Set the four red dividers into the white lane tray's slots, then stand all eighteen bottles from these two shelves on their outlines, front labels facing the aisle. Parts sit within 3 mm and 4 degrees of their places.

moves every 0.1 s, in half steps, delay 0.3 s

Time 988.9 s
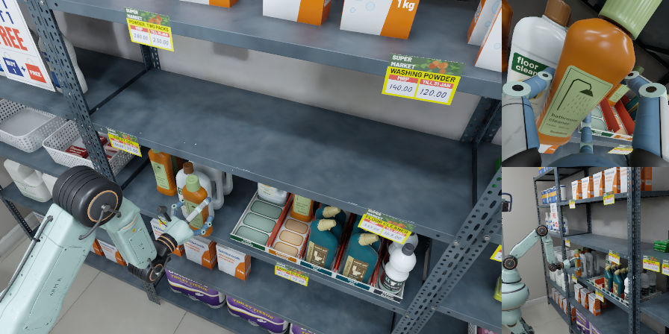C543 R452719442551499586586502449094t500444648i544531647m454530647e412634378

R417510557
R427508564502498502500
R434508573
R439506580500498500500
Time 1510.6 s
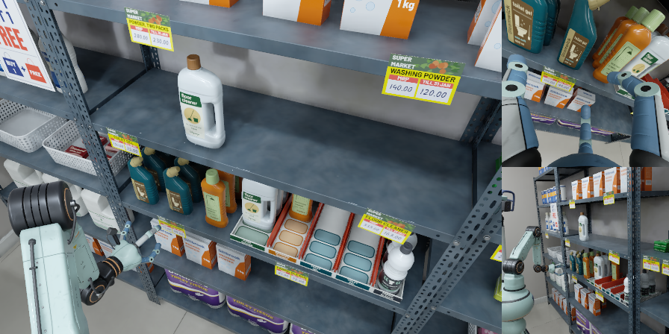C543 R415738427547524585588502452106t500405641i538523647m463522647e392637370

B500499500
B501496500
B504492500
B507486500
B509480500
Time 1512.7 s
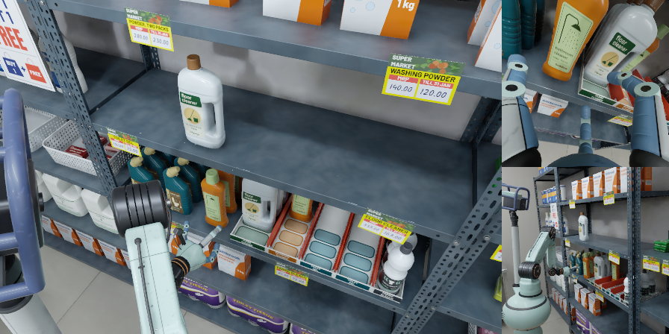C543 R464738428546524585588502452106t500405641i538523647m463522647e440637370

hold
hold
R524500503502502500500t500512505i515508500m483509500
R550498503502506498500t500525506
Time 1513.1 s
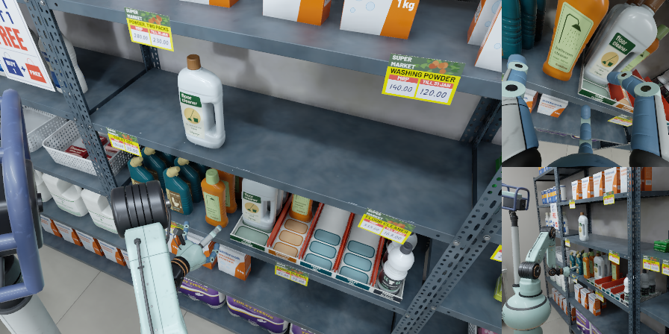C543 R463738428546524585588502452106t500405641i538523647m463522647e441637370

R578498507504510498500m486508499
R596496506506512499500t500521501
R604496503506512497500t500509501i493496500m507496500
R607494500504510496500t500505500i501500500m499500500
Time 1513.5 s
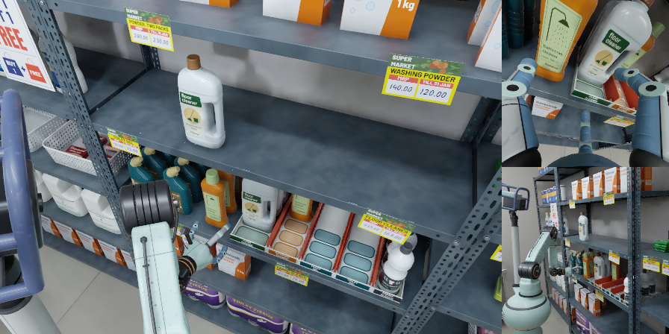C543 R471737428549522584586502449113t500422647i550530648m450529648e444637372

R607492494504510496500t500507500i494496500m506496500
R608488490506510497500t500502499i505502499m496503499
R606488485506510497500
R604488483504508496500m495503500
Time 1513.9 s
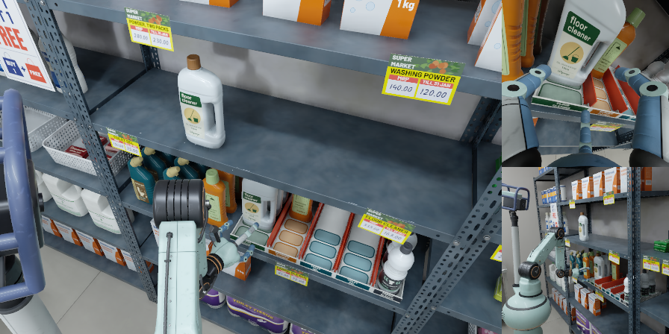C543 R495736429556518581582503442104t500436647i550529647m450529647e460638375

R598488483504508496500
R597488480504508496500
R589490482504506496500
R585492481504506496500
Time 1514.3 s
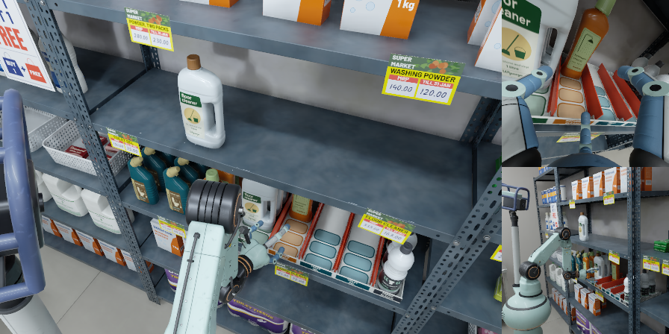C543 R518733425562513577578503437107t500438646i553531647m447531647e477639374

R591496480504506496500
R599496479504506496500
R601498477504508496500
R599498479504508496500
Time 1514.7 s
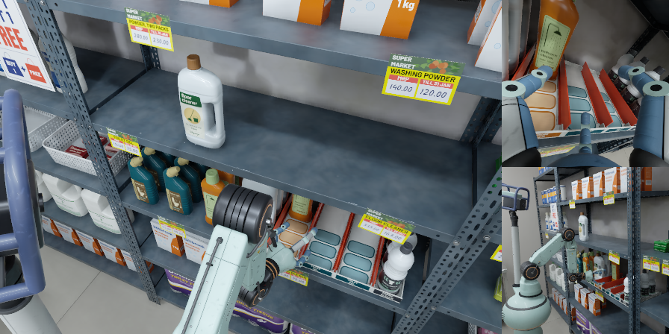C543 R538731421566509574575503433108t500438646i554531646m446531647e492639369

R591498482502506496500
R587498481502506498500
R587498481502506500500
R589498482500506500500
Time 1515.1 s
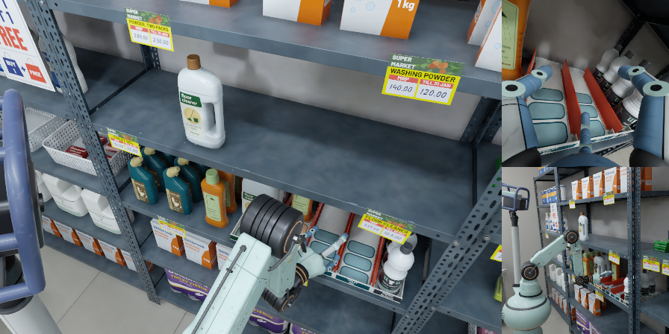C543 R561730416570505571571503430108t500438646i554531646m446531647e506642364

R572498484500504500500
R549498489500504500500
R525500495
hold
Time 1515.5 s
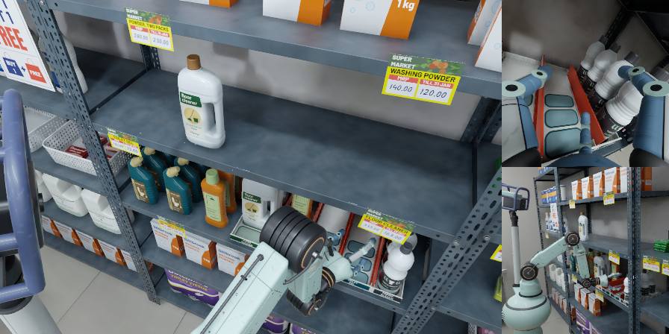C543 R578730412573503568568503427108t500438646i554531646m446531647e516644357

hold
hold
hold
hold
hold
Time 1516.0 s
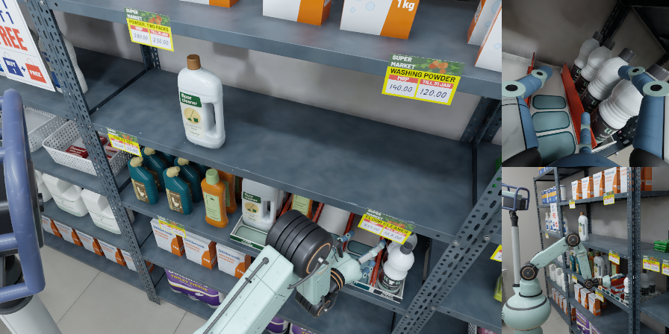C543 R584730411574503567567503426108t500438646i554531646m446531647e519644355

hold
hold
hold
R500500502
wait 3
R508500521500506500500
R519500546500516500500
R528502572500522498500
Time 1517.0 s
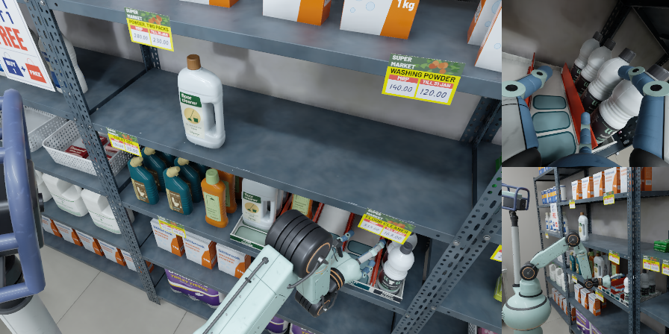C543 R584730411574504567567503426108t500438646i554531646m446531647e519644355

R535500586500526498500
R536502590502528500500
R537500589502528500500
R537500581500524498500
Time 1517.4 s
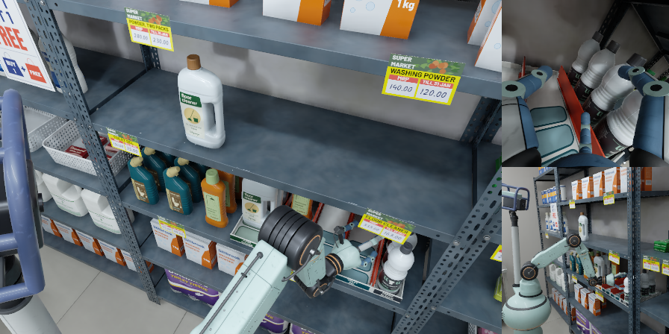C543 R590730422582503558557503418108t500438646i554531646m446531647e516647361

R538500577500520498500
R537502570500516500500
R537502564500514500500
R537500564500512498500
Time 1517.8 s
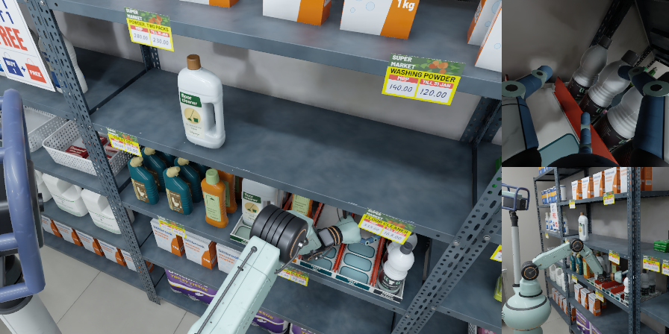C543 R599730440591501541541503409108t500438646i554531646m446531647e511659371

R537502562500510498500
R533502552500508498500
R526500541500508500500
R514498522500504500500
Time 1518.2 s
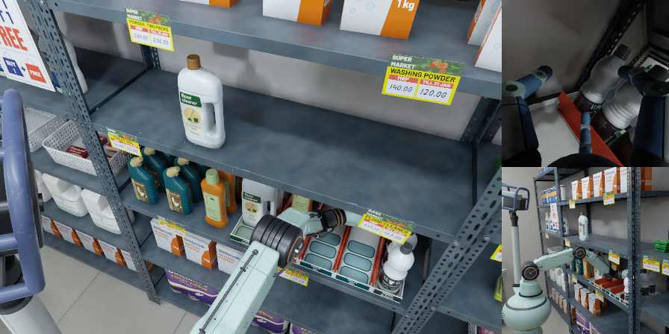C543 R607730454595500530530503405108t500438646i554531646m446531647e511674377

R503500506
hold
R500500500
hold
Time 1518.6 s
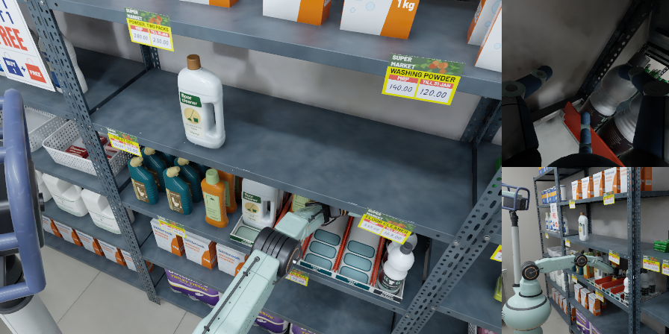C543 R612730461597500526526503403108t500438646i554531646m446531647e511690380

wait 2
R504500496
R511500495
R513500493
R511500493
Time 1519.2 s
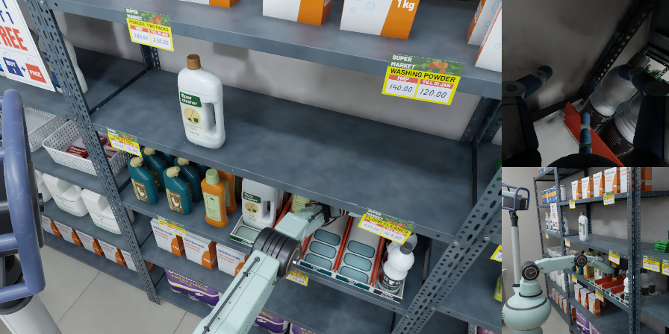C543 R612730461597500526526503404108t500438646i554531646m446531647e511690380

R511500493
R511500495
R508500497
R508500497
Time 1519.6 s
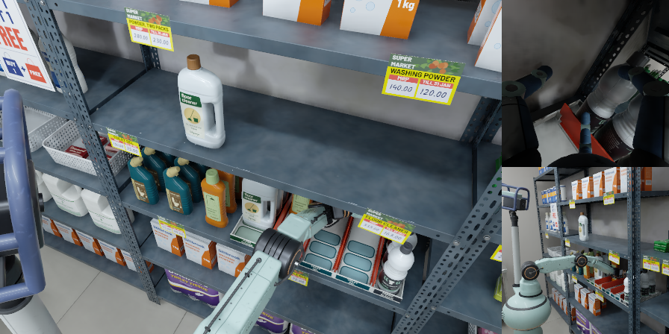C543 R615730460597500526526503404108t500438646i554531646m446531647e512690379

R506500497
R504500496
hold
Rm501502499
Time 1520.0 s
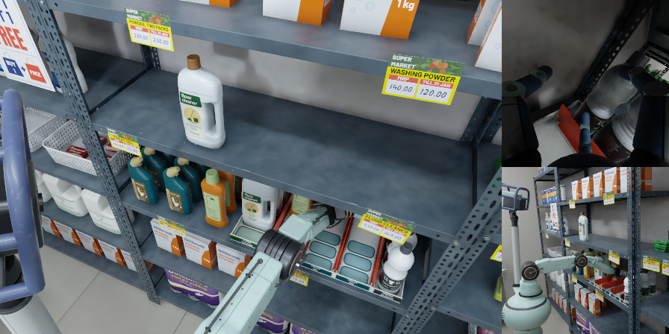C543 R616730459597500526526503404108t500438646i554531646m446530647e513690378

hold
R498500502m501503499
R489500507
R479500510m500501500
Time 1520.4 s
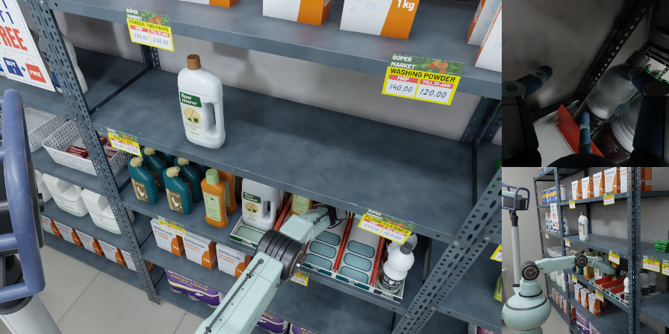C543 R617730459597500526526503404108t500438646i554531646m446530646e513690378

R481500508m499499501
R487500505
hold
hold
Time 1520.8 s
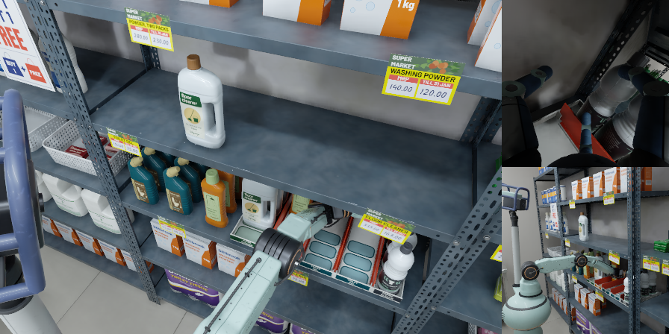C543 R614730460597500526526503404108t500438646i554531646m447532646e512690379

hold
R488500483500496500500t500498500i502501500m499501500
R474500461500492500500
R462496440500490500500
R454498423500486502500m499500500
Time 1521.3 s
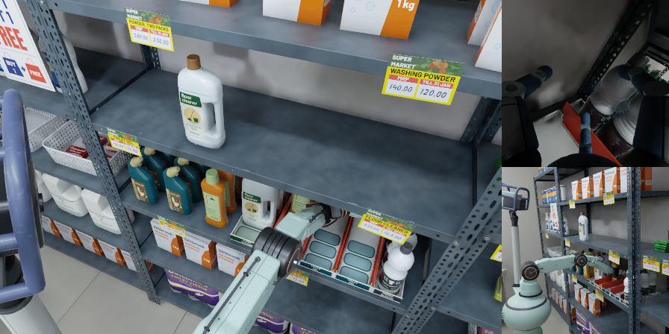C543 R613730460597500526526503404108t500438646i554531646m446531647e511689379

R449498414500484502500
R450498410500482502500
R450500408500480500500
R454500404498478500500
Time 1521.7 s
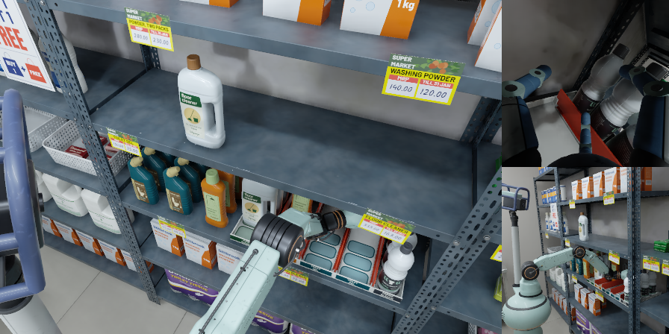C543 R604730449594500535534503406111t500436646i555532646m445532647e511669376

R458502405498476500500
R461502401500476498500
R465502402502478498500
R470504402500478498500
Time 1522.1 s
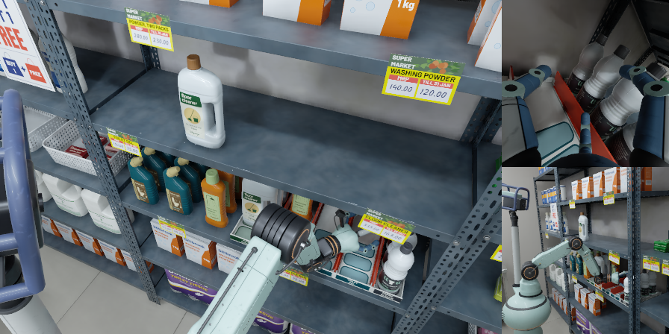C543 R593730429587501549549502413112t500436646i555532646m445532647e512653367

R480504405500482498500
R492506409500488498500
R502506406500490498500
R509508402500492498500
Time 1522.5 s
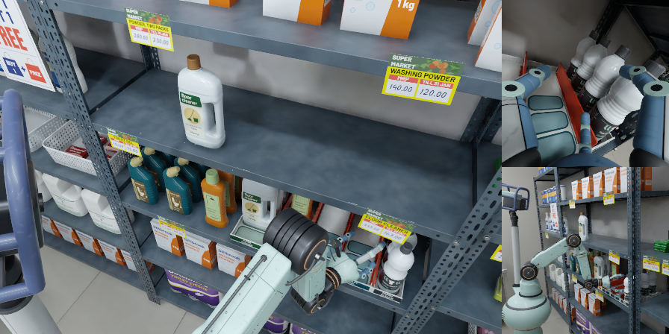C543 R584731408577501563563502423112t500436646i555532646m445532647e519646357

R516508409498494498500
R522508426498494498500
R531508453
R537508476
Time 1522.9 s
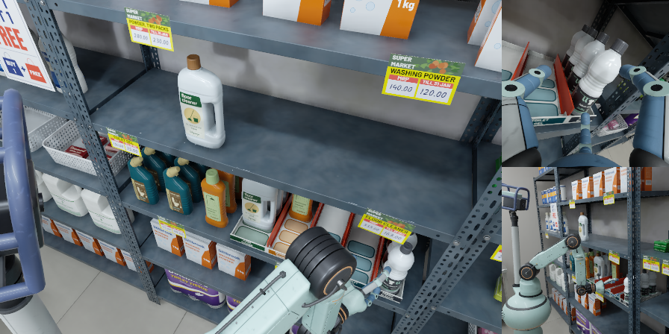C543 R583732387572500569569501428112t500436646i555532646m445532647e530646344

R525504491
hold
R500500500
hold
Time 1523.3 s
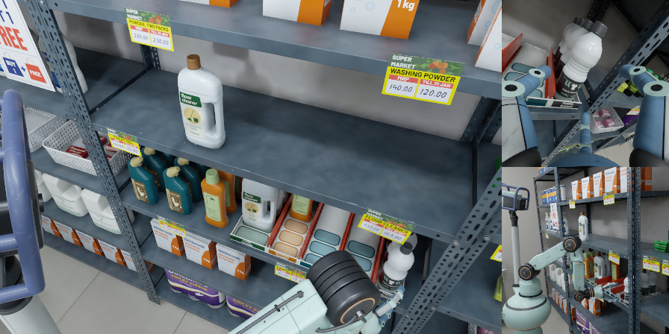C543 R589734375570500571571500430112t500436646i555532646m445532647e537648333

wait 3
R510500515
R521500532
R529500543500500502500
R533500548
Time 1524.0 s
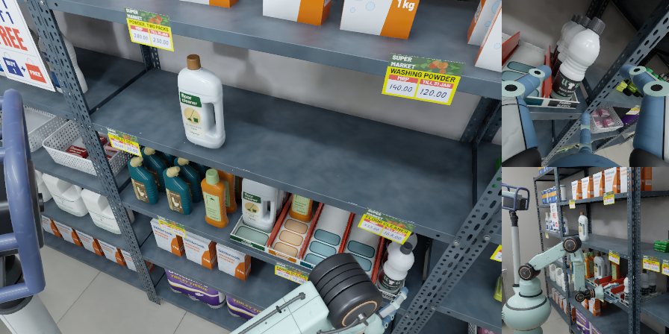C543 R590734375570500571571500430112t500436646i555532646m445532647e537648333

R533500546
R534500540500502500500
R532498536
R531500534
